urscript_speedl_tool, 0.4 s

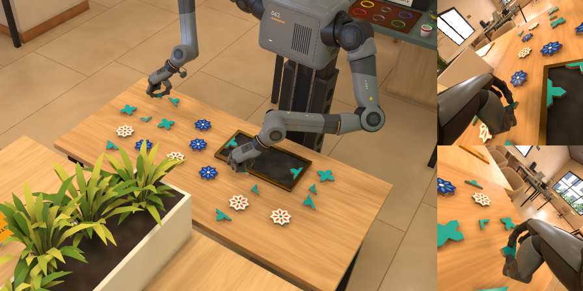R -220 1307 1742, -1 100 1, -99 -1 -14, 7, tips 17 29 108, 25 60 109, 6 45 65, -14 43 57. L 112 1305 1305, -1 100 -1, 99 1 14, 0, tips 17 -35 108, 25 -55 109, 6 -44 65, -13 -41 58. Base. Camera 1364, 2 67 74, 100 -3 0

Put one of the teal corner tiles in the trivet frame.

speedl(in_tool([0.230, -0.148, -0.001, 0.01, -0.01, -0.96]), a=5) # right
rq_move(255) # right
set_thumb([0.000, 0.000, 0.000]) # right
set_index([0.000, 0.000, 0.000]) # right
set_middle([0.000, 0.000, 0.000]) # right
set_ring([0.000, 0.000, 0.000]) # right
speedl(in_tool([-0.033, 0.100, -0.002, 0.00, -0.01, -0.62]), a=5) # left
rq_move(255) # left
set_thumb([0.000, 0.000, 0.000]) # left
set_index([0.000, 0.000, 0.000]) # left
set_middle([0.000, -0.003, -0.004]) # left
set_ring([0.000, 0.000, 0.000]) # left
set_base([0.000, 0.000, 0.000])
